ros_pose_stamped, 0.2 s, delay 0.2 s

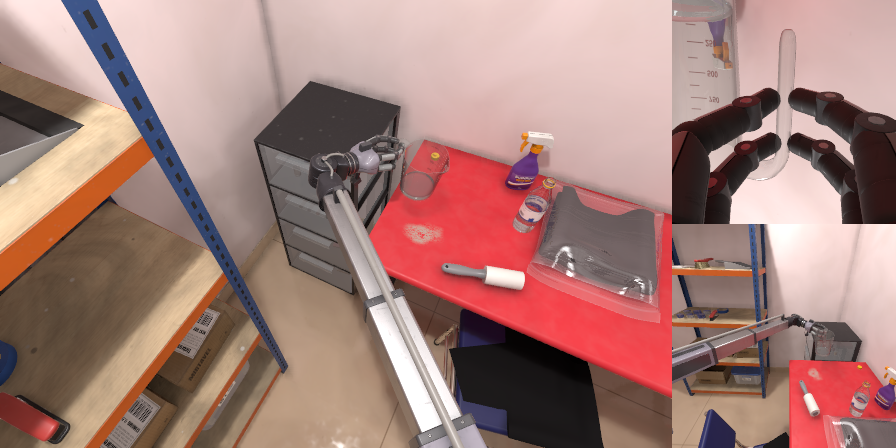R 1065 -196 247, 26 -95 -19, 97 26 0, 5, tips 19 -10 146, 18 11 146, -18 10 146, -18 -10 147. Camera 351 170 976, 57 -14 -81, -29 -96 -4
pose: {position: {x: 1.0654, y: -0.1963, z: 0.2469}, orientation: {x: 0.469, y: 0.613, z: -0.386, w: 0.505}}
gripper: {position: 0.0048}
thumb: {thumb_x: 0.0190, thumb_y: -0.0097, thumb_z: 0.1460}
index: {index_x: 0.0184, index_y: 0.0111, index_z: 0.1463}
middle: {middle_x: -0.0184, middle_y: 0.0098, middle_z: 0.1457}
ring: {ring_x: -0.0184, ring_y: -0.0103, ring_z: 0.1469}

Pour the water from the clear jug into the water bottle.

pose: {position: {x: 1.0661, y: -0.1962, z: 0.2935}, orientation: {x: 0.470, y: 0.618, z: -0.385, w: 0.499}}
gripper: {position: 0.0000}
thumb: {thumb_x: 0.0187, thumb_y: -0.0020, thumb_z: 0.1428}
index: {index_x: 0.0184, index_y: -0.0033, index_z: 0.1402}
middle: {middle_x: -0.0184, middle_y: -0.0038, middle_z: 0.1393}
ring: {ring_x: -0.0184, ring_y: 0.0072, ring_z: 0.1388}
